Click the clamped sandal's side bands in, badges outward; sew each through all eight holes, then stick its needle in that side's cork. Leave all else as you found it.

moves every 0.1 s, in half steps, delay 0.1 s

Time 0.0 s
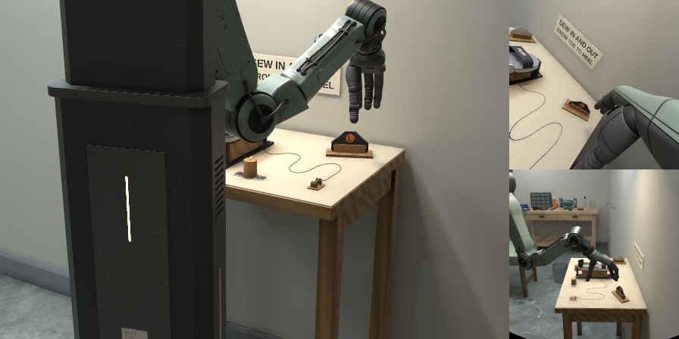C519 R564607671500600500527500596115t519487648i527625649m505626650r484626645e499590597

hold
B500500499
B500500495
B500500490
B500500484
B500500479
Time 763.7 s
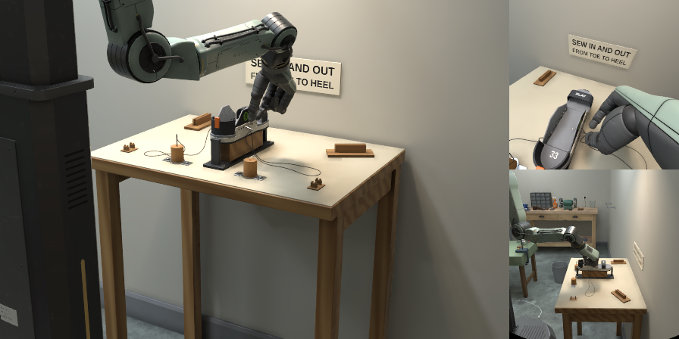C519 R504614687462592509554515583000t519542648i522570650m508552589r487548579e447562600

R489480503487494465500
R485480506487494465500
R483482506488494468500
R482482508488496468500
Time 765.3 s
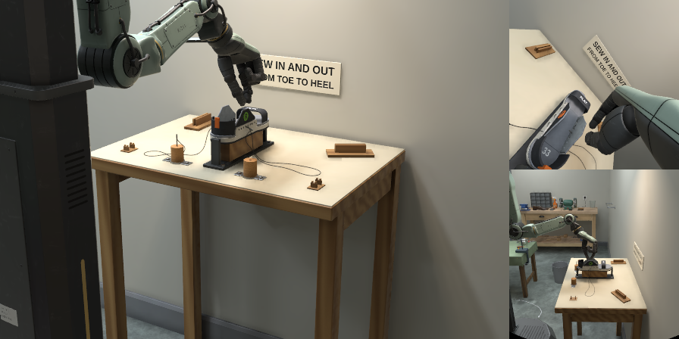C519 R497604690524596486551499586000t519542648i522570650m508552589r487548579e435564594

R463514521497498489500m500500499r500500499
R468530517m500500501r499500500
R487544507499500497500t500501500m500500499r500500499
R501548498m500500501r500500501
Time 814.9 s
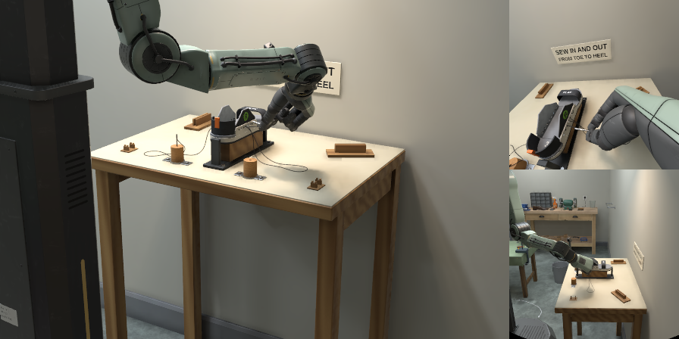C519 R511617675439574529559518579000t519546649i522564651m508553580r487550571e453562597

R503494495498500499500
R502500501
hold
hold
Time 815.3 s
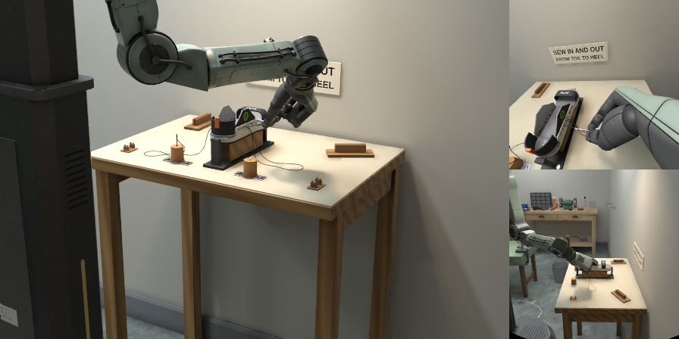C519 R513615673442577528561517577000t519546649i522564651m508553580r487550571e451562596

hold
hold
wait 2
R517490482497502494500
R536480463492504489500
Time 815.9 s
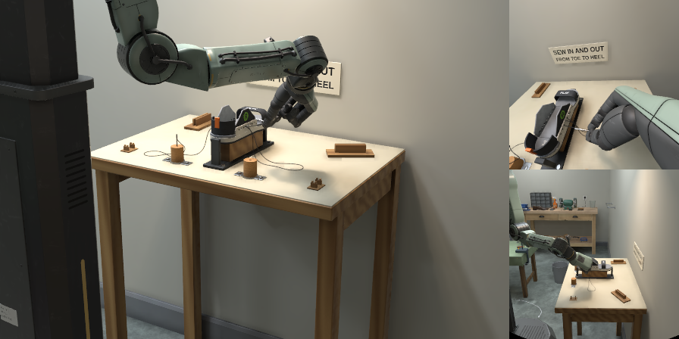C519 R513615673442577528561518578000t519546649i522564651m508553580r487550571e452562596

R550472447492506486500
R559470439492506486500
R565468435491504488500
R566468434492502489500
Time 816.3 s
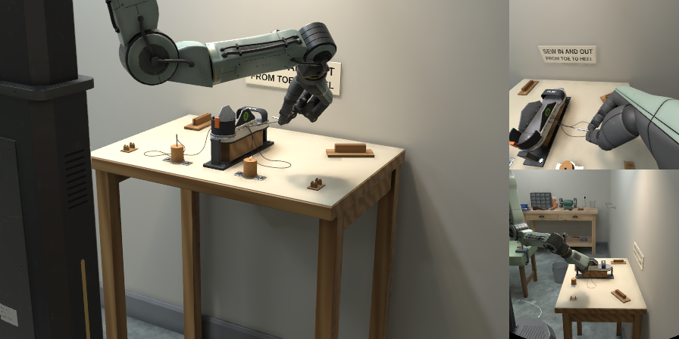C519 R524609662451583526566515574000t519546649i522564651m508553580r487550571e453562595

R566468434495502493500
R565470435496502495500
R568468435496502495500
R566468434496502495500
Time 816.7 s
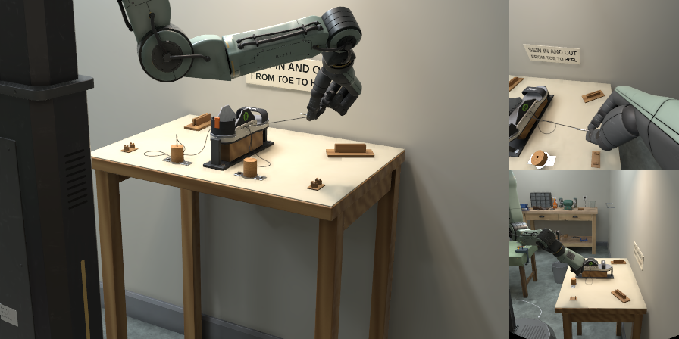C519 R539603647457587524568514572000t519546649i522564651m508553580r487550571e462560593

R566468434496502495500
R565468435496502495500
R565468435496500495500
R566468434497500496500
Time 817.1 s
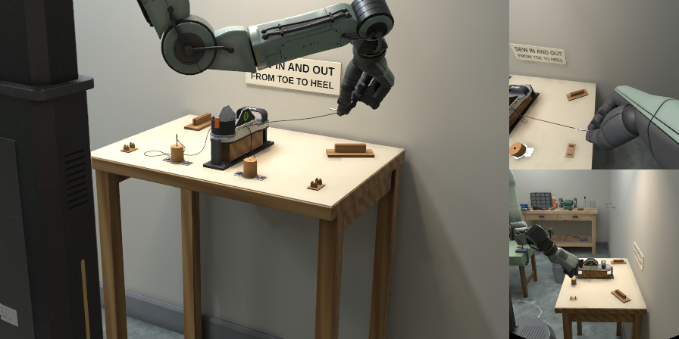C519 R554596633460589522570513570000t519546649i522564651m508553580r487550571e474555590

R566468434497502496500
R568468435496502495500
R566470434496502495500
R562470436497502496500
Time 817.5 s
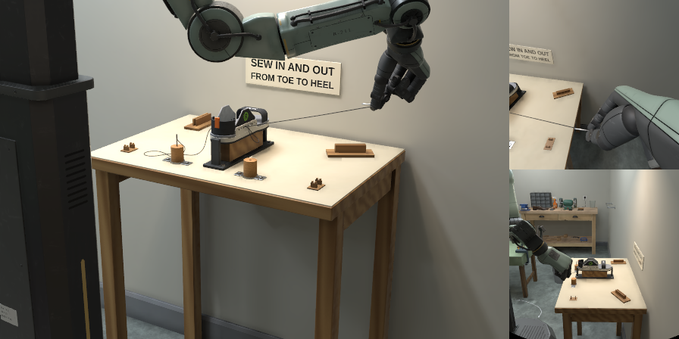C519 R567590620463590521571513570000t519546649i522564651m508553580r487550571e487548585

R550474450
R537482466499500497500
R525488475
R520490481
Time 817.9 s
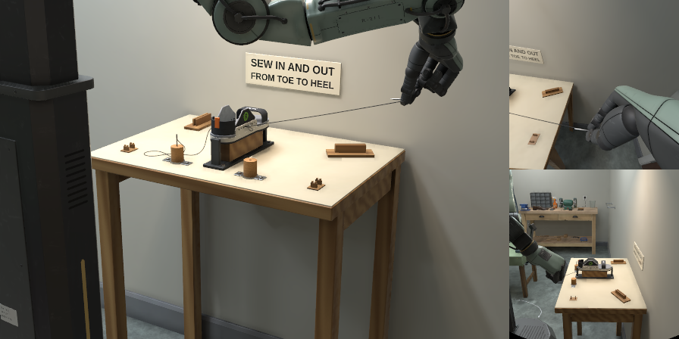C519 R581584607465591521571512569000t519546649i522564651m508553580r487550571e498540580

R510494490
hold
hold
hold
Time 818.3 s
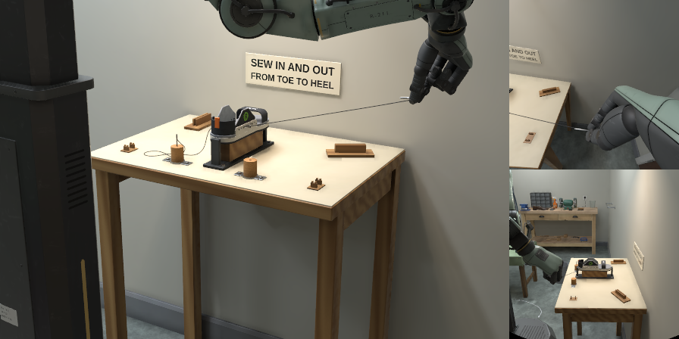C519 R584582604465592520572512569000t519546649i522564651m508553580r487550571e500537579

hold
hold
hold
hold
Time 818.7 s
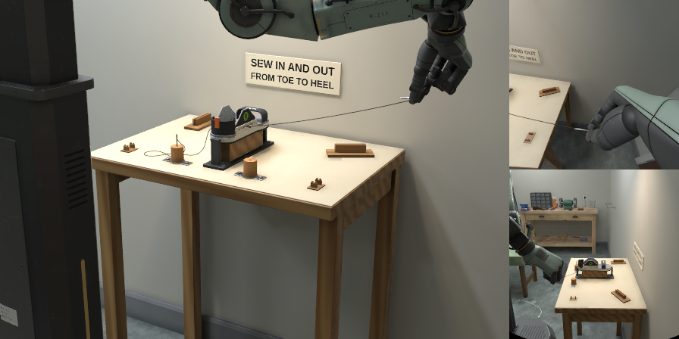C519 R584582604465592520572512569000t519546649i522564651m508553580r487550571e500538579

hold
hold
hold
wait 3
R504498497
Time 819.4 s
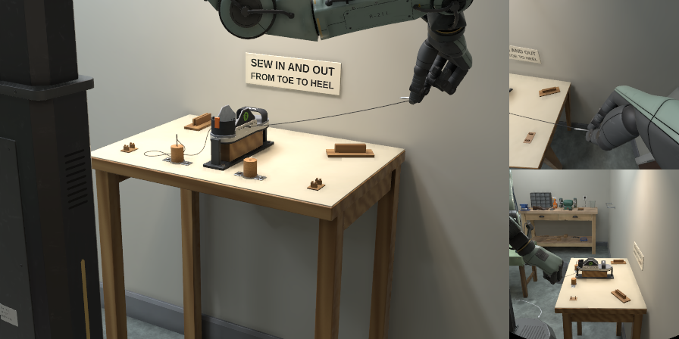C519 R584582604465592520572512569000t519546649i522564651m508553580r487550571e500538579

R508496493
R509496491
R507496492
hold
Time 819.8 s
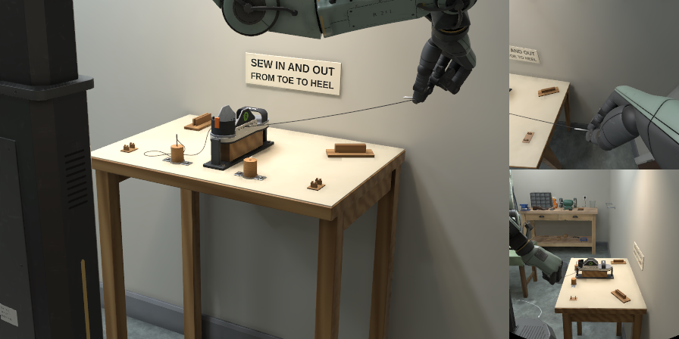C519 R585582603465592520572512569000t519546649i522564651m508553580r487550571e502536578

R501498498
hold
hold
hold
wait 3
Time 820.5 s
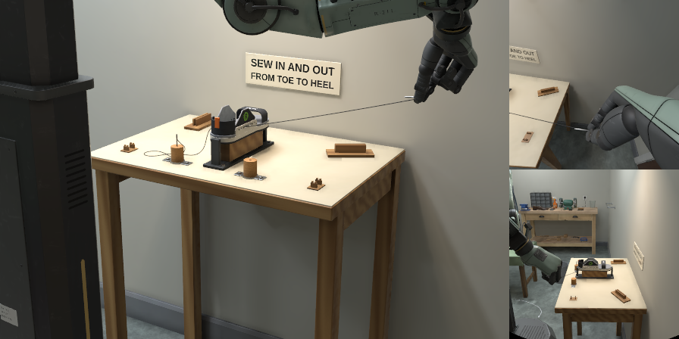C519 R586581603465592520572512569000t519546649i522564651m508553580r487550571e502536578

hold
R504498497
R505498496
hold
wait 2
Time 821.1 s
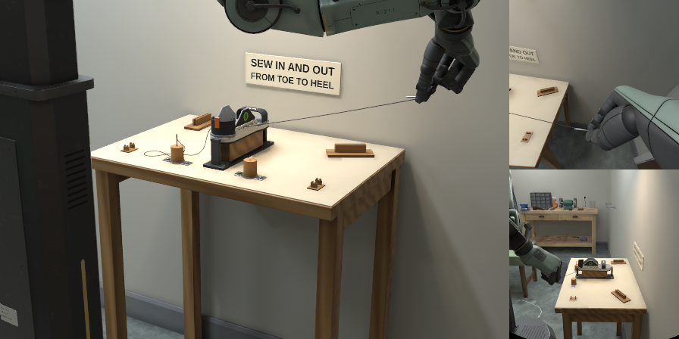C519 R586581602465592520572512569000t519546649i522564651m508553580r487550571e503535578

hold
hold
R494510528
R487520561503498504500
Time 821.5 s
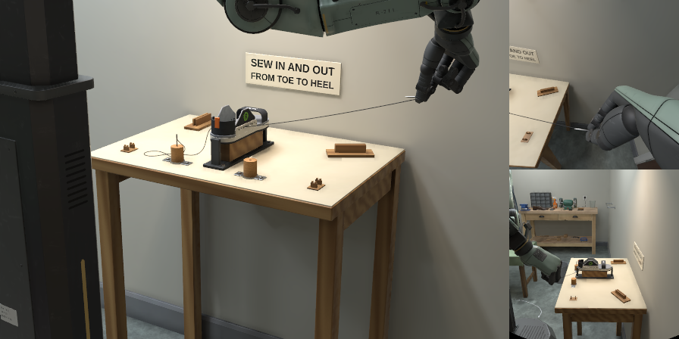C519 R586581602465592520572512569000t519546649i522564651m508553580r487550571e503535578

R481526583503498506500
R479530596503498506500
R478532598503498506500
R479530596503496506500
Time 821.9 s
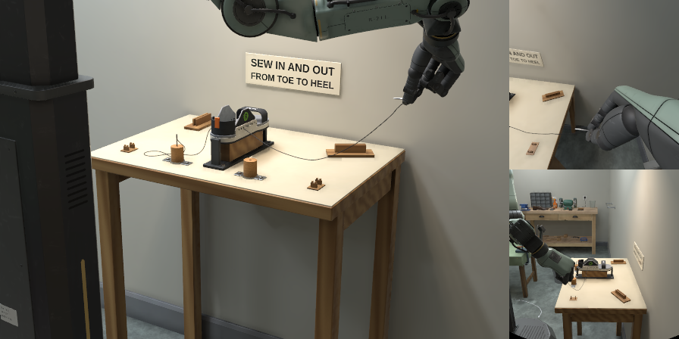C519 R583586616462590521570513570000t519546649i522564651m508553580r487550571e500538585

R474532593504496505500
R468534592504498505500
R456536588503498506500
R447536583503498506500
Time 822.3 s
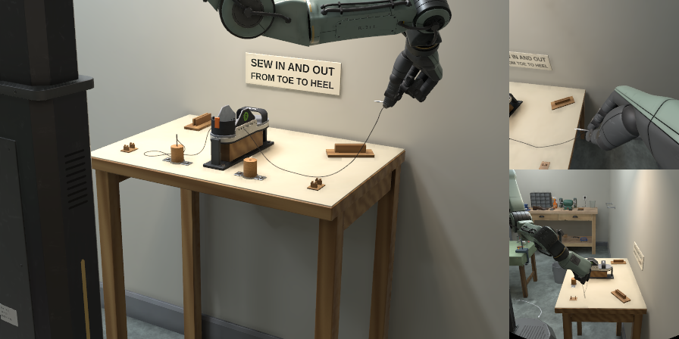C519 R576594640457587522567515572000t519546649i522564651m508553580r487550571e498540594

R437538573506498506500
R430540564506498506500
R423540553503498506500
R416538545503498506500
